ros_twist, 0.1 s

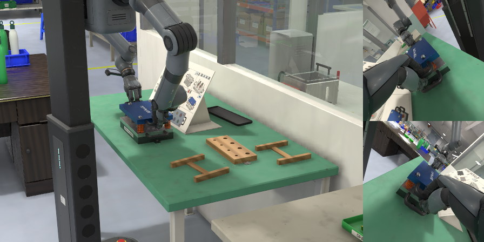R 215 -130 85, 5 22 -97, 16 96 23, 0, tips 17 43 121, 24 54 123, 6 51 122, -14 43 56. L 275 188 85, -1 -19 -98, 17 97 -19, 0, tips 17 -46 121, 24 -57 124, 6 -56 122, -14 -43 56. Base. Camera -883 -1887 828, 54 78 -33, 82 -57 -1

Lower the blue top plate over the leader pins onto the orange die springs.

right_twist: {linear: {x: 0.000, y: 0.000, z: 0.000}, angular: {x: 0.00, y: 0.00, z: 0.00}}
right_gripper: {position: 0.000}
right_thumb: {thumb_x: 0.000, thumb_y: 0.000, thumb_z: 0.000}
right_index: {index_x: -0.001, index_y: -0.014, index_z: -0.004}
right_middle: {middle_x: 0.000, middle_y: 0.009, middle_z: 0.009}
right_ring: {ring_x: 0.000, ring_y: 0.000, ring_z: 0.000}
left_twist: {linear: {x: 0.000, y: 0.000, z: 0.000}, angular: {x: 0.00, y: 0.00, z: 0.00}}
left_gripper: {position: 0.000}
left_thumb: {thumb_x: 0.000, thumb_y: 0.000, thumb_z: 0.000}
left_index: {index_x: 0.000, index_y: 0.000, index_z: 0.000}
left_middle: {middle_x: 0.000, middle_y: -0.005, middle_z: 0.013}
left_ring: {ring_x: 0.000, ring_y: 0.000, ring_z: 0.000}
cmd_vel: {linear: {x: 0.000, y: 0.000}, angular: {z: 0.00}}
